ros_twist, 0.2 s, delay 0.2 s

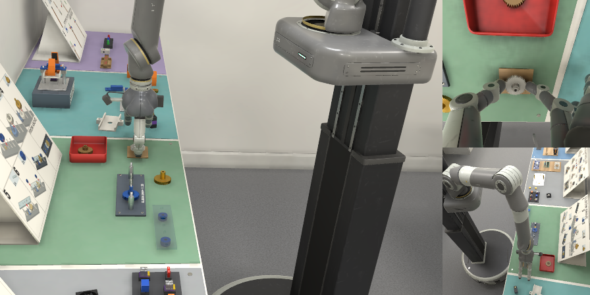R 428 -310 791, 0 -3 -100, -19 -98 3, 36, tips 0 -32 176, 30 123 158, 0 27 178, -30 120 161. Camera 750 1143 1502, -33 -84 -43, -94 33 10

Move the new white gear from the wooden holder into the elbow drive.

twist: {linear: {x: -0.001, y: -0.002, z: 0.022}, angular: {x: 0.00, y: 0.00, z: 0.00}}
gripper: {position: 0.020}
thumb: {thumb_x: 0.000, thumb_y: 0.000, thumb_z: 0.000}
index: {index_x: 0.000, index_y: -0.022, index_z: 0.017}
middle: {middle_x: 0.000, middle_y: -0.001, middle_z: 0.005}
ring: {ring_x: 0.000, ring_y: -0.019, ring_z: 0.015}
